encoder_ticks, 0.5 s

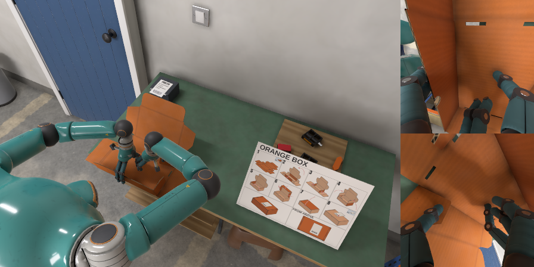R joints 83 44 -81 98 -103 62 114, 473 -39 57, 10 24 -97, -76 65 8, 90, tips 0 -54 145, 12 53 147, -12 53 146. L joints 65 28 -56 88 -106 97 64, 403 35 34, -25 -9 -96, 97 -4 -25, 99, tips 0 57 146, 12 -58 147, -12 -58 146. Torso joints 467. Base. Camera -62 -530 1161, 56 27 -79, 44 -90 1
2990,2549,1132,3161,877,2751,3345,90,0,-54,145,12,53,147,-12,53,146,2793,2371,1415,3053,847,3150,2780,99,0,57,146,12,-58,147,-12,-58,146,467,0,0,2048

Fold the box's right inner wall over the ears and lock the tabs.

2876,2769,1267,3241,1110,2673,3251,90,0,-54,145,12,53,147,-12,54,146,2791,2366,1414,3031,855,3152,2767,105,0,65,145,12,-59,147,-12,-58,146,467,0,0,2048
